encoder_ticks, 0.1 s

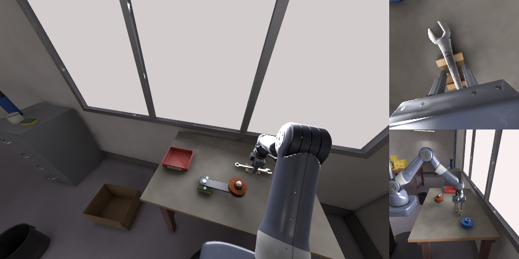R joints 5 53 73 0 54 -95, 583 -49 20, -1 0 -100, -100 1 1, 40. Torso joints 468. Base. Camera 25 176 706, 75 21 -62, 27 -96 0
2108,2651,2881,2046,2664,972,40,468,0,0,2048

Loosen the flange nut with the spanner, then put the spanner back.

2108,2653,2883,2046,2661,973,40,468,0,0,2048
